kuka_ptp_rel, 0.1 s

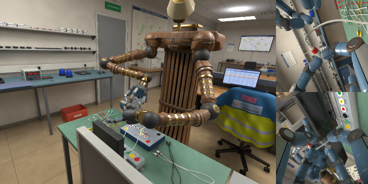R joints 33 78 -119 141 3 -93 -1, 573 6 273, 82 22 -53, -36 92 -18, 38, tips 0 -29 179, 28 0 179, 0 29 179, -29 0 179. L joints 46 46 -70 81 119 -81 -54, 669 36 275, -22 -95 -21, -40 28 -87, 5, tips 0 12 162, 116 0 177, -1 -13 163, -115 0 177. Torso joints 397. Base. Camera 1219 665 661, -70 -65 -30, -69 72 5

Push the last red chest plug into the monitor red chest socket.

R: PTP_REL {A1 0.72, A2 1.18, A3 -2.23, A4 -0.06, A5 -4.25, A6 1.62, A7 -0.03}
R: GRIP(38.1)
L: PTP_REL {A1 0.00, A2 -0.03, A3 -0.01, A4 -0.06, A5 -0.01, A6 -0.02, A7 -0.07}
L: GRIP(0.0)
L: SET_thumb({thumb_x 0.0, thumb_y 1.5, thumb_z 1.0})
L: SET_middle({middle_x 0.0, middle_y -2.0, middle_z 1.5})
